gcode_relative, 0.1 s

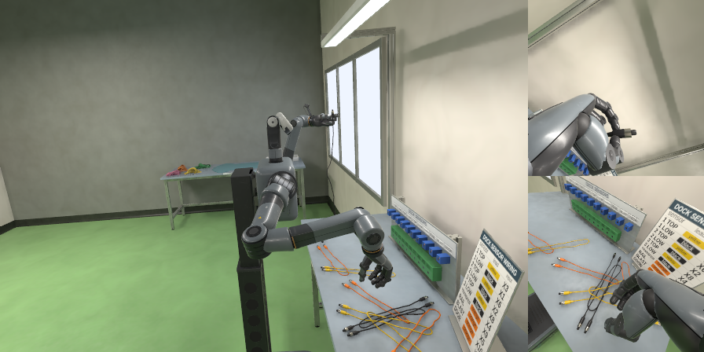R 334 -470 244, -38 17 -91, 89 34 -31, 24, tips 17 26 124, 25 67 125, 6 67 125, -14 67 121. L 377 344 747, 31 -94 15, -94 -27 21, 1, tips 16 -33 107, 25 -56 109, 6 -45 63, -14 -42 56. Base. Camera 71 -1491 849, -5 98 -22, 100 4 -9

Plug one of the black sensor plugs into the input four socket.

T1 G91 G1 X0.0 Y0.0 Z0.0 A0.0 B0.0 C0.0 S24.4
T2 G91 G1 X0.0 Y0.0 Z0.0 A0.0 B0.0 C0.0 S0.2
